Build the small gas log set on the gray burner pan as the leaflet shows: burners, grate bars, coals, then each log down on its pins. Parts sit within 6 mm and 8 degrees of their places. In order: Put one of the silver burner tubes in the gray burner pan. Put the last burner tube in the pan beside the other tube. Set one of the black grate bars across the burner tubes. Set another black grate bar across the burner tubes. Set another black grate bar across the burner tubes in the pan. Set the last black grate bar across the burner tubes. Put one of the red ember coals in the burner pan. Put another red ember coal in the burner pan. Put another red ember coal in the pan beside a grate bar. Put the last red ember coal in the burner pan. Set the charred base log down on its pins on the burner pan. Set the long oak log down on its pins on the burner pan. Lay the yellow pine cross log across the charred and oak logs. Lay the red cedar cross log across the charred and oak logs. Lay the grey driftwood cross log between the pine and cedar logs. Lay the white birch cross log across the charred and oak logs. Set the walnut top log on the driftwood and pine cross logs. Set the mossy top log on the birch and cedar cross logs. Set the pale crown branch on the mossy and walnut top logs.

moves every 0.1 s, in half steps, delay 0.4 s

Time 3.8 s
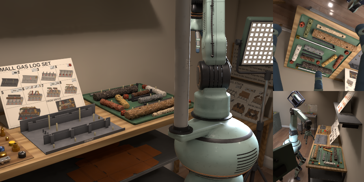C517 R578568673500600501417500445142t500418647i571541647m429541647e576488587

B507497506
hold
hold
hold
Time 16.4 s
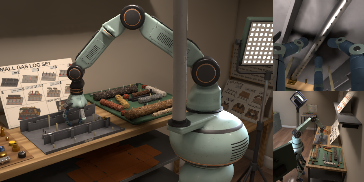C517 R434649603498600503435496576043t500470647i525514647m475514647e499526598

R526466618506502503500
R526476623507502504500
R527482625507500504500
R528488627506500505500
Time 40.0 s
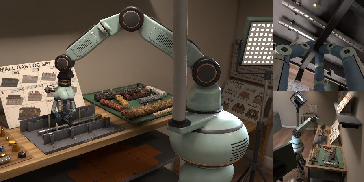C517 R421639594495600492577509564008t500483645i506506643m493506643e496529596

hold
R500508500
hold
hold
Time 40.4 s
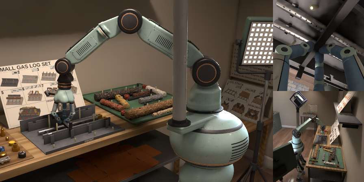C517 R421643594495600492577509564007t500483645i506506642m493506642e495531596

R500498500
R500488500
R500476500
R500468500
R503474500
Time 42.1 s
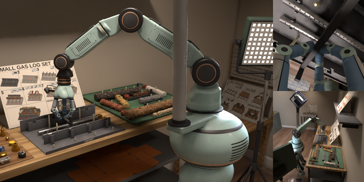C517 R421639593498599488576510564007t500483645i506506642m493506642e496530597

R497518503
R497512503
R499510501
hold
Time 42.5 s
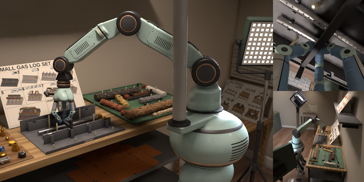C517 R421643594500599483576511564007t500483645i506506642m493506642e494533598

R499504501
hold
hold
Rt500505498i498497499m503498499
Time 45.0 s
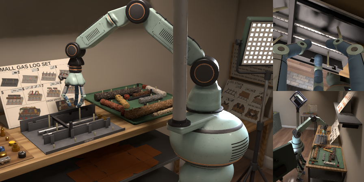C517 R430629614498599486587509548032t500476646i521512646m479512647e504522607

R553490618506532500500
R551494616506532500500
R553496618504534498500
R553498618504534498500
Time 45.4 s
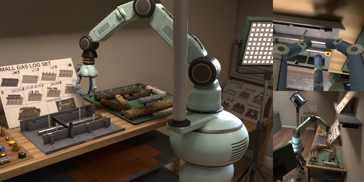C517 R442625639495599489596507526032t500476646i521512646m479512647e512516617

R552500615504532501500
R554500616504532501500
R554502616504532501500
R552506615504532501500
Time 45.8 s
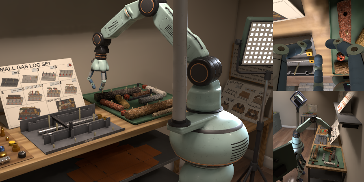C517 R455623668493600494600507499032t500476646i521512646m479512647e519516628

R551508616503532503500
R553510618503534503500
R552512615503532503500
R554516616504532504500
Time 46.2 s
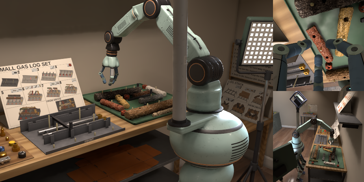C517 R467623693491600498596508475032t500476646i521512646m479512647e524519638

R551520616504532504500
R551524614503532503500
R549532612502532504500
R546538607503530506500
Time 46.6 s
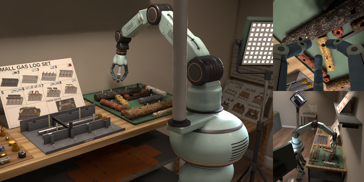C517 R478626719489599502587510452032t500476646i521512646m479512647e529527651

R540544590504524504500
R532548569503518503500
R518546546501512501500
R508536524501506501500
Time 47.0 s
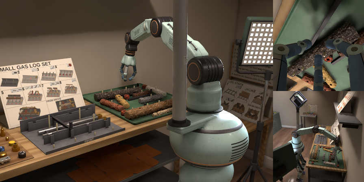C517 R490632744487599506573513433032t500476646i521512646m479512647e534543664

R502524507501502501500
hold
R500502500
hold
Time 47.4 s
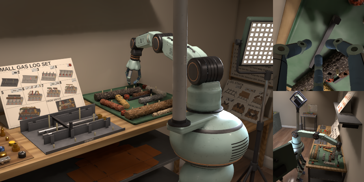C517 R496641757486599508564515424032t500476646i521512646m479512647e538565672

hold
R503500497500496497500
R504500493500490494500
R507500490501486493500
R506500487501484493500
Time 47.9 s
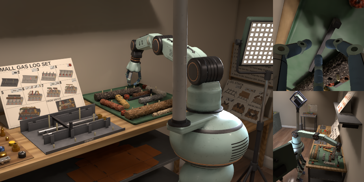C517 R496643758486599509563516424032t500476646i521512646m479512647e538567673

R495508479498486493500
R483522474500490494500
R485532481501494496500
R494536489
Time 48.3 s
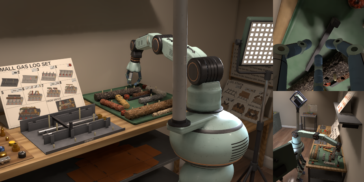C517 R497643756489599508568514428032t500476646i521512646m479512647e538566673

R497538494
R499528499
R500516500
Rm499502500
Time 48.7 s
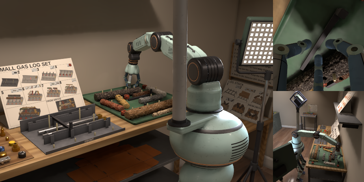C517 R495647752492599508574511434032t500476646i521512646m479512647e535563671

Rm499503501
hold
Rt500506500i497498501m504500501
Rt500512500i491495501m509496501
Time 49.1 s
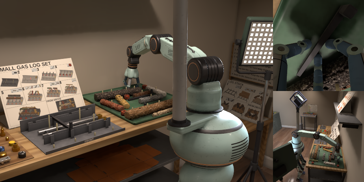C517 R495652751492599507574511434031t500476646i521512646m480510646e535566671

Rt500512500m510496501
Rt500505500i491495500m506498500
Rt500499499i495497500m498501500
Rt500506497i497497498m504497498
Rt500511496i494495496m509494496
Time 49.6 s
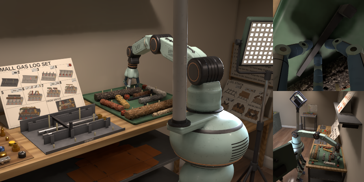C517 R495652751493599507574510434028t500479647i520511646m480510646e535566671

Rt500515494i489492493m514492493
R500504500i488492492m512492493
R500490500i490490493m508491494
R500470500t500513494i494490495m505491496
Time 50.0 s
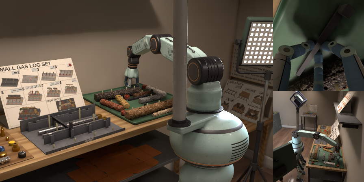C517 R495652751493599507574510434016t500483647i511508647m486508646e535566671

R499442499500498500500i495490496
R497424492500494500500
R489420471503474497500i496490496m504490496
R479428446503450494500
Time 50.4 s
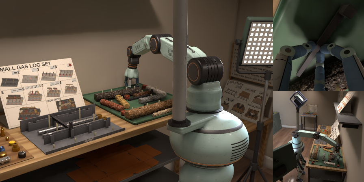C517 R495652751493599507574510434008t500485647i506508644m493508644e535565671

R471442425504434493500
R468456417504426493500t500514493i497489495m503490496
R466464412502422491500
R466472412502422491500
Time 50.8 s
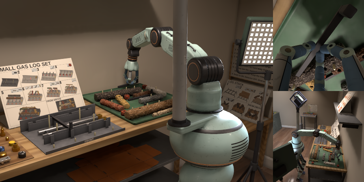C517 R494640750492599507577510437008t500485647i506508644m493508645e535554668

R466476412502422491500
R467478414502422491500i498489496m502490496
R466482412501420493500
R464484411501420493500
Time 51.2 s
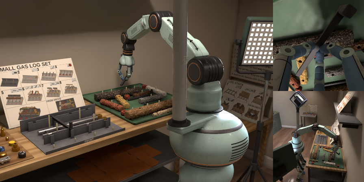C517 R487628731495600507599506491008t500485647i506507644m493507645e532534657

R465484414501422493500t500515492m501490497
R466486412500422492500
R466488412500420492500i499489497m500490497
R466492415500422492500
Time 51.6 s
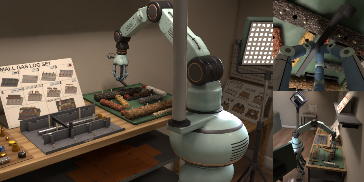C517 R480624715497600507591500541008t500485647i506507644m493507644e529523646

R465492414500422492500
R466494412500422492500
R466494412498422493500
R466496415497422492500
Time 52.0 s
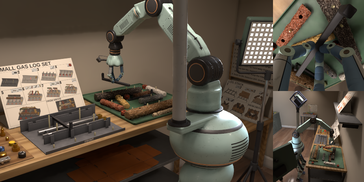C517 R472621693499600507545494589008t500484647i507507644m493507644e526516636

R467498414497420492500
R466500412497420492500
R464500411497422492500t501516492m499490498
R466502415497424492500
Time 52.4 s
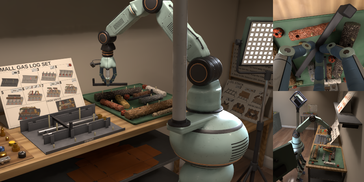C517 R464620674501600508487493599008t500484647i507507644m492507644e523512627

R465504414495422493500
R466506415495422493500
R466508412494420492500
R464512411494420492500
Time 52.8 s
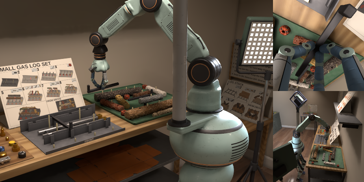C517 R456620655503600507433497575008t500484647i507507644m492507644e520510618

R465516414494422492500
R467520414494422492500
R468526417494426492500
R469532421495430493500
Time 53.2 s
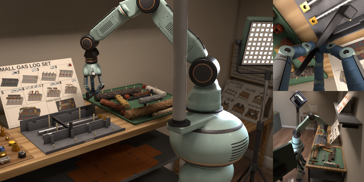C517 R449622636505600507403503524008t500484647i507507644m492507645e515511610

R474538436494442495500
R482542454496456496500
R489538474497474497500
R495528487497488500500
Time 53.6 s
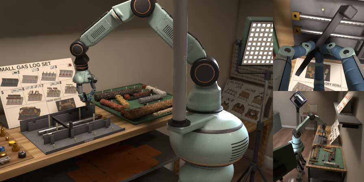C517 R442625620507599507404509473008t500484647i507507644m492507645e508516603

R498514496
R501504499500500500500
hold
hold
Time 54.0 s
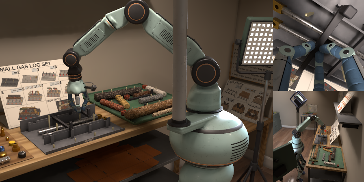C517 R437634607509599507423511438008t500484647i507507645m492507645e502522598

R501504499503498503500
R501510499504498504500
R497518500503498503500
R496522504
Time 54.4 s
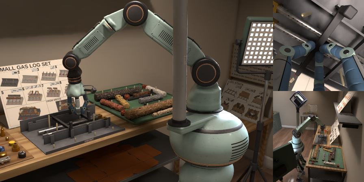C517 R437637606509599507425511435008t500484647i507507645m492507645e501523598

R496520504
R499516501
R500512500
R501510499
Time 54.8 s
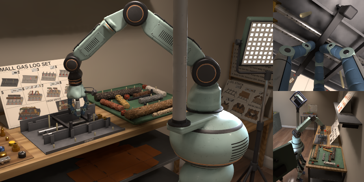C517 R437640606507599509425511435008t500484647i507507645m492507645e500524597

R501506499
hold
hold
hold
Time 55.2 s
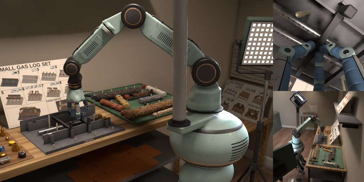C517 R436644607507599509425511434008t500484647i507507645m492507645e499526597

Rt500508497i499496499m501496499
Rt500501500i499500500m500500501
Rt500498500i502501500m498501500
Rt500496500i504502500m496502500
Rt500491499i511504501m490504500
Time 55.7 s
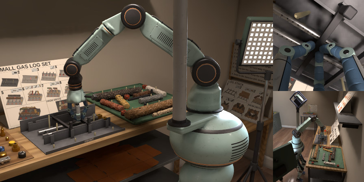C517 R436644606507599509425511434008t500484647i507507644m492507645e498526597

Rt500491499i514505502m488505501
Rt500496499i510503501m491503501
Ri506501501
Rm498500501
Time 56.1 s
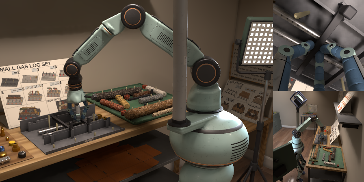C517 R436644606507599509425511434012t500481648i507508644m491508645e498526597

R500498500t500501500
R500488500
R501474501500502500500
R509466508501514501500
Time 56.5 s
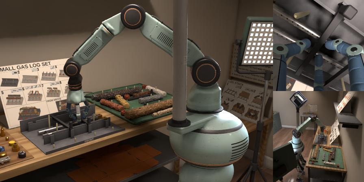C517 R436645606507599509425511434032t500475647i520512646m480512646e498526597

R525464520502532504500
R540466531503552506500
R552472541505570507500
R556480545503578508500
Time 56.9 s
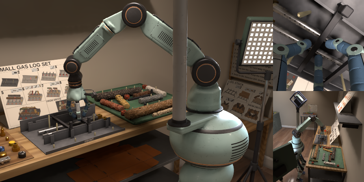C517 R437641607507599509424511436032t500476647i520512646m479512647e500525597

R558482547503580508500
R560484547505582507500
R559488545503580506500
R560490547502582507500
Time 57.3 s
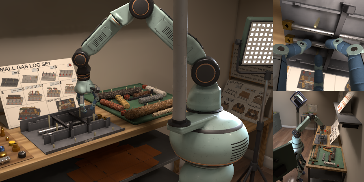C517 R446634614505599509404507474032t500476647i520512646m479512647e507516600

R558492547503580508500
R558494547505580507500
R560494547502584507500
R560494547502584507500
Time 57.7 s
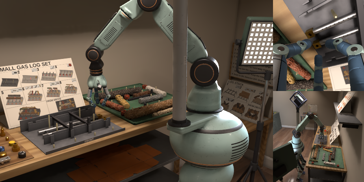C517 R459631624504600508406501535032t500476647i520512646m479512647e516509605

R558496547502580507500
R558498547502580507500
R560498547502582507500
R559498545502580504500
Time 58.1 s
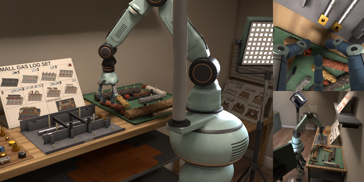C517 R472630634503600507444496583032t500476647i520512646m479512647e524504610

R558498547502580504500
R559500548500582506500
R559500545500582506500
R560502547500582506500
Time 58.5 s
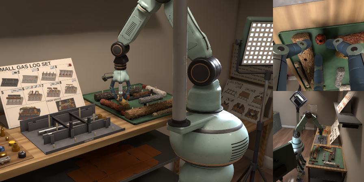C517 R485629645501600507501493600032t500476647i520512646m479512647e532500614

R559504545500582506500
R559504548500582506500
R558504547500580506500
R560506547499582504500
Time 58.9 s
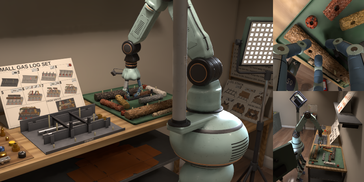C517 R496629653500600506553495585032t500476647i520512646m479512647e539498618

R560508547499582504500
R558508547499582504500
R556510545499580504500
R556514545499578504500
